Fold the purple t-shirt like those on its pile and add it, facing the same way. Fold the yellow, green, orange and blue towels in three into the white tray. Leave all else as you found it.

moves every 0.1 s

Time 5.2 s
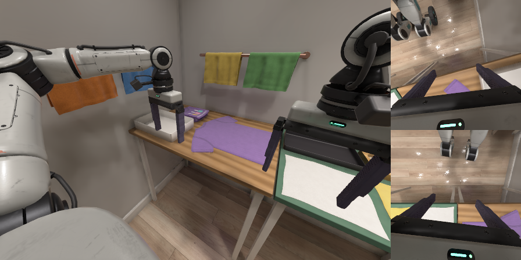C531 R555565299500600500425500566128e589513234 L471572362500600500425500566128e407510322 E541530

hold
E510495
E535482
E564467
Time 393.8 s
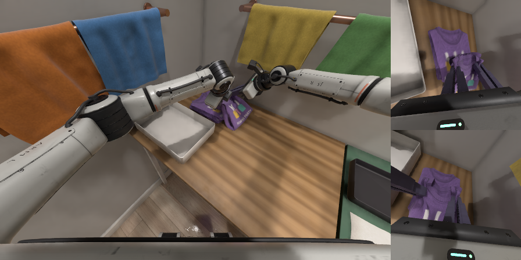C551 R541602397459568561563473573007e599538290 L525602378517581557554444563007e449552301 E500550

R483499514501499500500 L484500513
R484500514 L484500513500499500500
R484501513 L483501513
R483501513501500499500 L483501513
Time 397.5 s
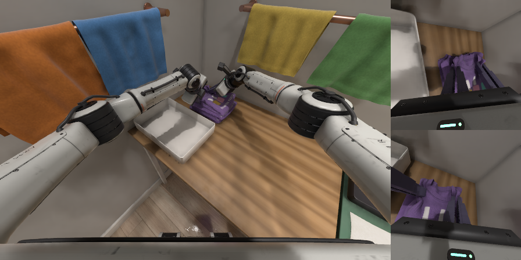C550 R518611415459567562562470573007e562550302 L502612396516581557554445564007e442556302 E500550

hold
hold
R500501500499499500517 L500501500499499500514
R500500500
L500500500500500500500
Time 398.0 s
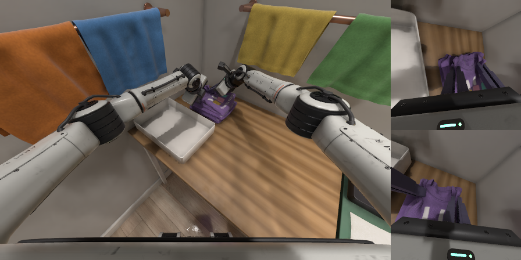C551 R518610415459567561561471574017e561550302 L502612396516581556553445564007e442555301 E500550

R501501501
R502500501501500498500 L500500500499500501500
R502500501503500496500 L500499499498499502500
R505499503505499496500 L499499497
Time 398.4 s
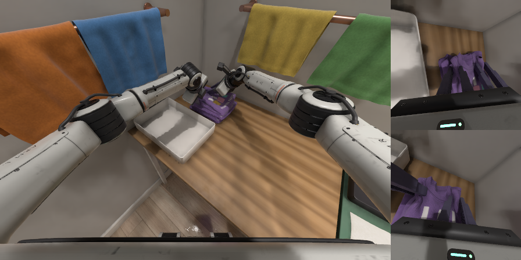C551 R519610416461567563560466573024e562550302 L502612395514582555554447565021e443555302 E500550

R506499506505499496500 L497500495499500501500
R507500508505500495500 L494501494498500501500
R507500508506500495500 L493500493
R509500509506500495500 L494500492499500501500
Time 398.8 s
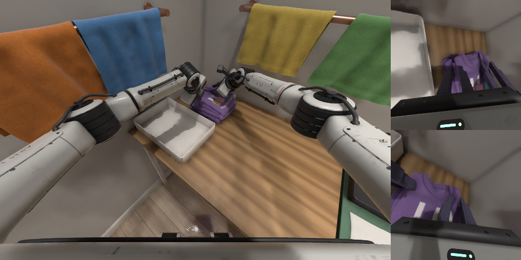C551 R522610419465564568556456570024e563550302 L500612392513583554554449566021e440555302 E500550

R510500510506501495500 L494501492
R509501509506500495500 L494501493499500501500
R508500508506500495500 L494499493
R507496505504500497500 L496495492
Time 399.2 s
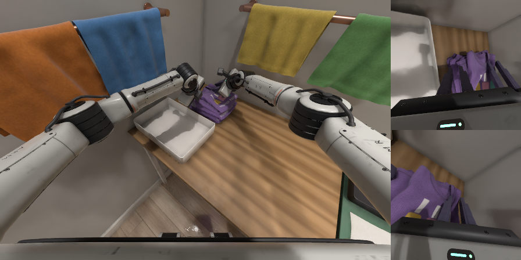C551 R526609423470560574553446566024e562551302 L497611389512584553555450567021e435556302 E500550

R507492501502500498500 L496492491
R508489498 L498488492
R507487496 L500487493
R507488495499500501500 L501488494
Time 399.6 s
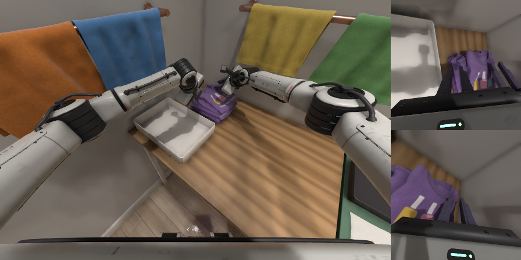C551 R529604422470560575553445565024e569547301 L497606385512584553555450567021e431555302 E500550

R505490494498500502500 L502489495
R505491493497500502500 L502489496
R504490492498500502500 L502490496
R504491492498500502500 L502491496
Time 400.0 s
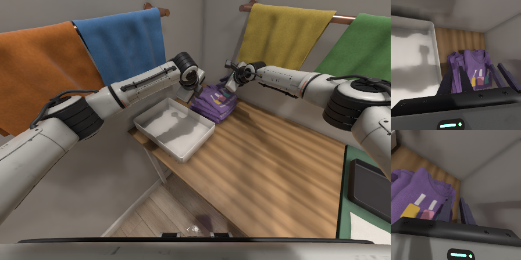C551 R531600418469561573554449566024e576543300 L498602383512584553555450567021e430553302 E500550

R504492492498500502500 L502491496
R503493491498500502500 L503491497
R503493491498500501500 L503492497
R502494491498500501500 L503493497
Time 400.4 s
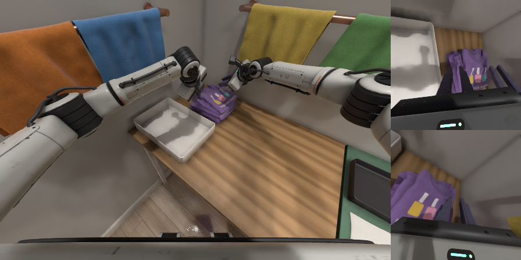C551 R533597415468562571556452568024e582539299 L499598382512584553555450567021e430551302 E500550

R501495491498499501500 L503494497
R501497495 L502496498
hold
R500500500
hold
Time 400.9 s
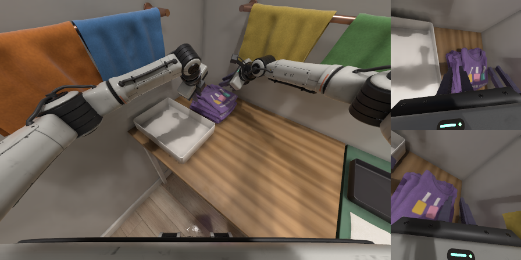C551 R533596413467563570556453569024e584537298 L499596381512584553555450567021e430550303 E500550

hold
R503498495501500502500 L503500507501500499496
R506495489502500503503 L506501513502500498492
R508493487502499503500 L508501516503500498500
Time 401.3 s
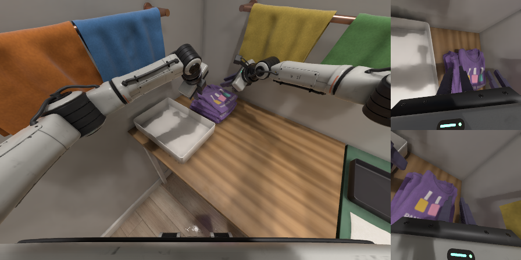C551 R535594410465561571557453568024e589536296 L501597385514583554554448566021e432550303 E500550

R508493486502499503505 L507500517504500497488
R509494484502499503500 L507501517504500497500
R508493483503499503506 L508502517504500497500
R509494482503499503500 L508502517504500497500
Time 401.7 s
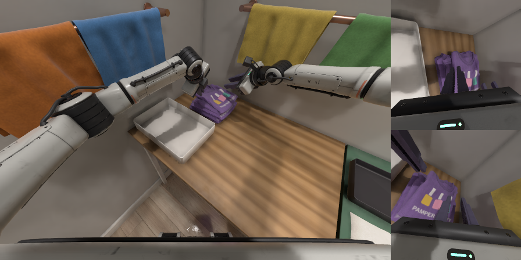C551 R539591403461556573558453567031e599533291 L504597393517579559552442563008e437551303 E500550

R509494482503499504500e521494485 L508502518504500497500
R510494481503500504500e521496484 L509503519503500497500
R509495480503500504503e521500483 L510505519503500498492
R509495480503500504500 L509506517504500498500
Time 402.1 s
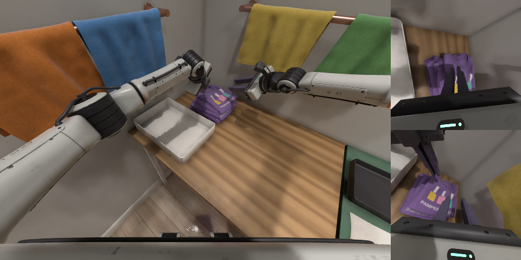C551 R543589394458550576561453564034e608532283 L509599401520576562549437560008e445551302 E500550

R509495481503500504500 L508507515504500498500
R508496481503500503500 L506509511503500498500
R508496482503500503500 L505510507502500498500
R507497484503500503500 L503513505
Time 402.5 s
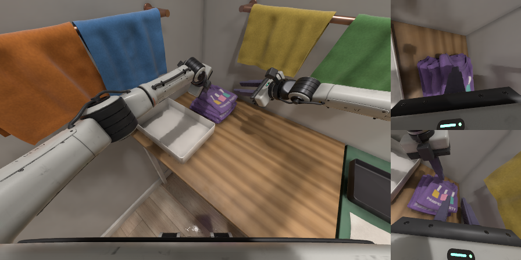C551 R547587386456544578563453562034e617537274 L511604405522573565548434558000e451552301 E500550

R506497485503499503500 L503516503
R506498486502499503500 L501517502
R505498488502500502500 L500516501
R503499492 L500510500
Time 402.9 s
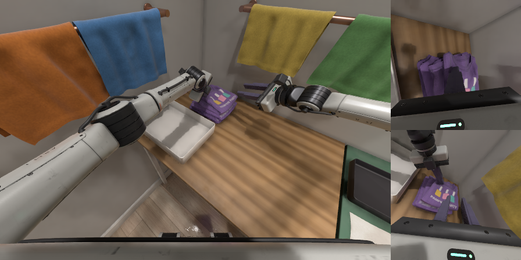C551 R550586380455540580565453560034e622541267 L511611406522573565547434558000e456554299 E500550

hold
hold
hold
hold
L498502499
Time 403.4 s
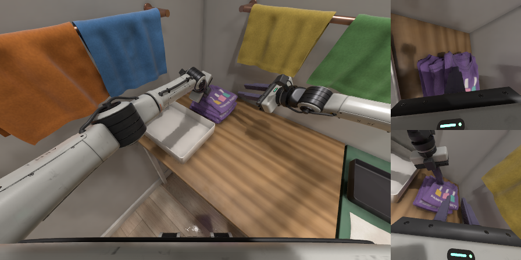C551 R550586380455540580565453560034e622542266 L512611406522573565547434558000e456554299 E500550

L497503496
L495503493
L493502492
L492501491
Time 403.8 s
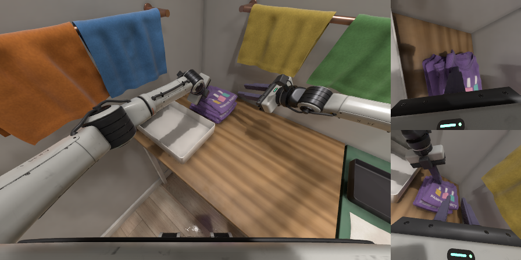C551 R550586380454540580565453560034e622542266 L509612403522572565547433558000e449557300 E500550

L492500490
L493500490
L494499492e483500501
L496495495
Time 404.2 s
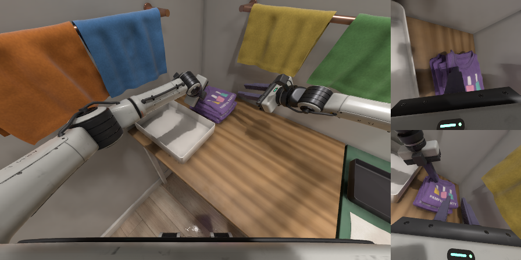C551 R550585380454540580565453560034e622541266 L506611399522572565547433558000e440559301 E500550

L498489497
L500486497
L500486497500499499500
L500487497
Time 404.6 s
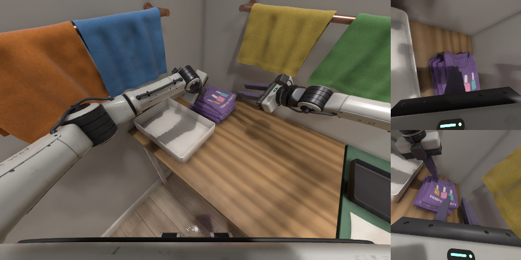C551 R550585380454540580565453560034e622541266 L506605398522572566546433558000e437557301 E500550

L499487497499498498500
L500488496499498498500
L501489495499498498500
L501490495499498498500
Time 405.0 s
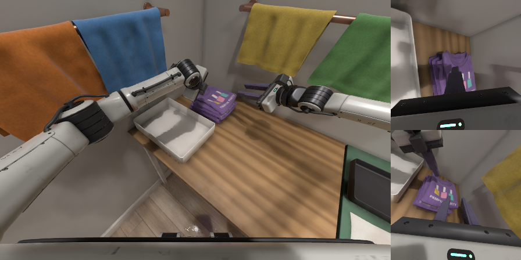C551 R550585380455540580565453560034e622541266 L506600396523572565542432560000e435555302 E500550

L501491496
L501492496500499499500
L502493496499498499500
L501496497499499499500
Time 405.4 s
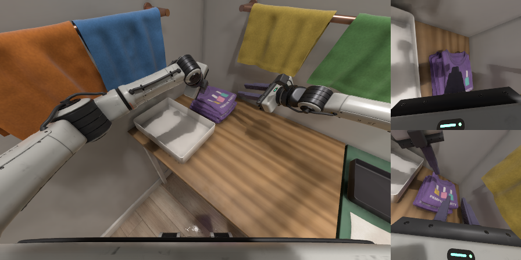C551 R550585380455540580565453560034e622541266 L506596394522573565540432562000e434554302 E500550

L501498499
hold
hold
B500500499
B500500490
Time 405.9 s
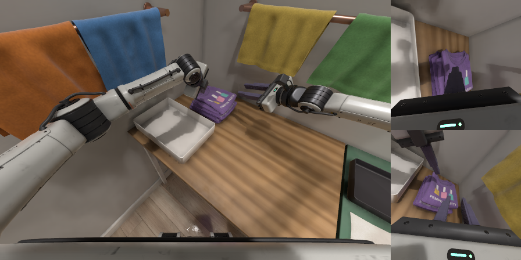C551 R550585380455540580565453560034e623541266 L506596394523573565540432562000e434554302 E500550

B500500474
L502500500 B500500457
R502500499 B500500445
R502500499 L502500499 B500500439
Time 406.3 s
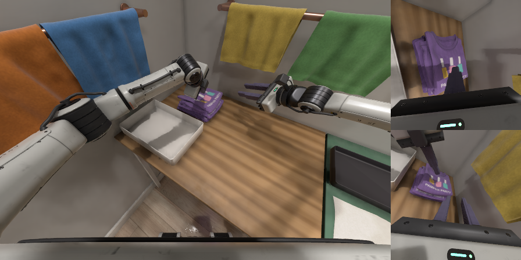C551 R550585380455540580565453560034e624541263 L507596394523573565540432562000e436554303 E500550

B500500441
B500500449
B500500462
R499500501 L498500501 B500500479
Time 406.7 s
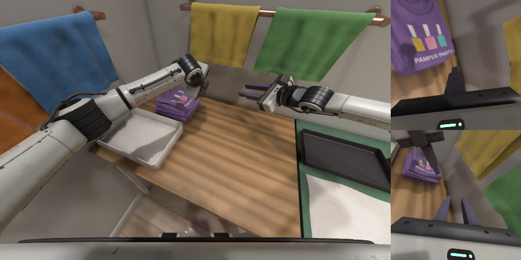C551 R550585380454540580565453560034e623541266 L507596394523573565540432562000e434554302 E500550

R498500501
L498500500
hold
R500500500 L500500500
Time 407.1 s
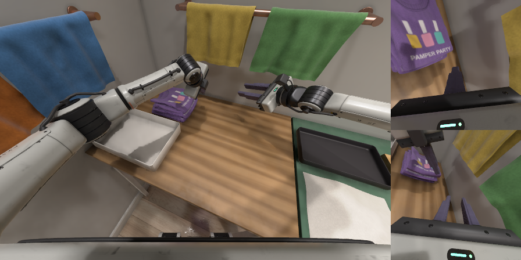C551 R550585380455540580565453560034e623541266 L506596394523573565540432562000e434554302 E500550

hold
hold
hold
R494501499497500506500 L498497500502499499510
R488501497495500512500 L497494500504498498507
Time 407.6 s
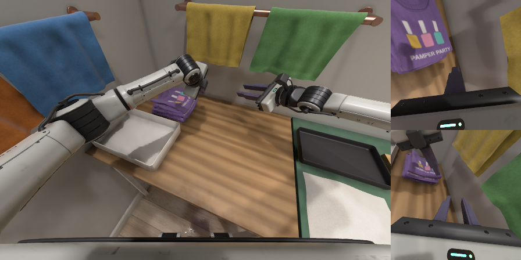C551 R548586379452539579568459562034e622541266 L506595394523571567539431561000e433555302 E500550

R485500497494500514500 L496494501504497498500
R485499498494500515500 L496493501504497498508
R485498499494500515500 L496493500504497498500
R486498499494501515500 L495493500505497498505
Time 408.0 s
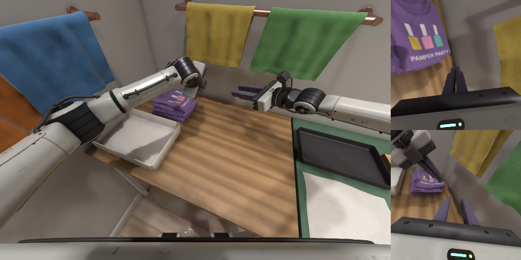C551 R541585379444534575575482564034e621541268 L504592394522566572534425558004e430556301 E500550

R486495500494501516500 L495493501505497497500
R487495500494501516500 L496493501505497497505
R488492502494502516500 L495492501505496498500
R489493503494503517503 L496492501505496498503
